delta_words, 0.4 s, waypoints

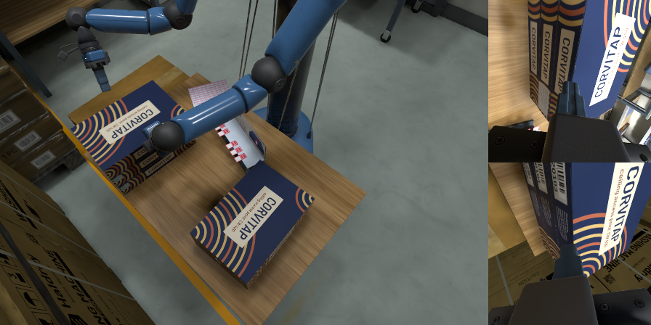R -499 805 776, 19 81 -56, 67 -53 -53, 0. L -296 807 548, -45 77 46, -49 -64 59, 0. Base. Camera 1694, -1 86 50, 100 1 0

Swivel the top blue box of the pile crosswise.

R right 2 down 33 near 10 tipaway 5 cw 2 tipleft 6 L left 10 down 35 away 7 tipnear 1 ccw 1 B500500500
